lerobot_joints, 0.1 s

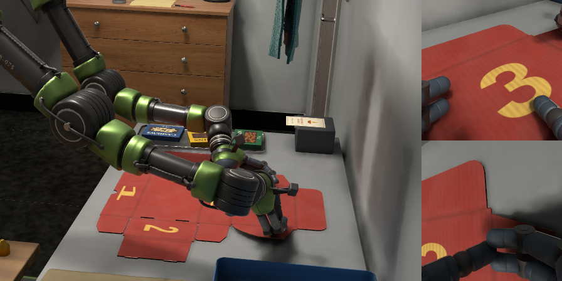R joints 12 47 33 73 -81 58, 787 -195 809, 42 44 -80, 3 -88 -47, 0, tips 0 -4 129, 12 5 130, -12 5 130. L joints -10 24 64 65 -68 21, 731 -32 800, 76 -48 -44, -57 -82 -10, 79, tips 0 49 145, 12 -47 147, -12 -48 146. Torso joints 538. Camera 769 -1384 1486, -11 92 -38, 99 14 3
{"right_j1.pos": 12.4, "right_j2.pos": 46.9, "right_j3.pos": 32.8, "right_j4.pos": 73.2, "right_j5.pos": -81.2, "right_j6.pos": 58.0, "right_grip.pos": 0, "right_thumb_x.pos": 0.0, "right_thumb_y.pos": -4.5, "right_thumb_z.pos": 128.8, "right_index_x.pos": 11.5, "right_index_y.pos": 4.5, "right_index_z.pos": 130.4, "right_middle_x.pos": -11.5, "right_middle_y.pos": 5.1, "right_middle_z.pos": 130.5, "left_j1.pos": -9.6, "left_j2.pos": 24.2, "left_j3.pos": 63.9, "left_j4.pos": 65.3, "left_j5.pos": -68.1, "left_j6.pos": 21.0, "left_grip.pos": 63, "left_thumb_x.pos": 0.0, "left_thumb_y.pos": 48.6, "left_thumb_z.pos": 145.2, "left_index_x.pos": 11.5, "left_index_y.pos": -47.1, "left_index_z.pos": 146.6, "left_middle_x.pos": -11.5, "left_middle_y.pos": -47.7, "left_middle_z.pos": 145.9, "t1.pos": 538.1}

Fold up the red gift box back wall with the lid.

{"right_j1.pos": 12.2, "right_j2.pos": 45.5, "right_j3.pos": 37.6, "right_j4.pos": 71.4, "right_j5.pos": -79.3, "right_j6.pos": 64.6, "right_grip.pos": 24, "right_thumb_x.pos": 0.0, "right_thumb_y.pos": -29.5, "right_thumb_z.pos": 129.8, "right_index_x.pos": 11.5, "right_index_y.pos": 26.5, "right_index_z.pos": 131.3, "right_middle_x.pos": -11.5, "right_middle_y.pos": 27.1, "right_middle_z.pos": 131.5, "left_j1.pos": -10.1, "left_j2.pos": 24.4, "left_j3.pos": 62.4, "left_j4.pos": 64.2, "left_j5.pos": -67.1, "left_j6.pos": 21.0, "left_grip.pos": 61, "left_thumb_x.pos": 0.0, "left_thumb_y.pos": 51.0, "left_thumb_z.pos": 145.7, "left_index_x.pos": 11.5, "left_index_y.pos": -47.2, "left_index_z.pos": 146.2, "left_middle_x.pos": -11.5, "left_middle_y.pos": -40.7, "left_middle_z.pos": 146.9, "t1.pos": 537.2}
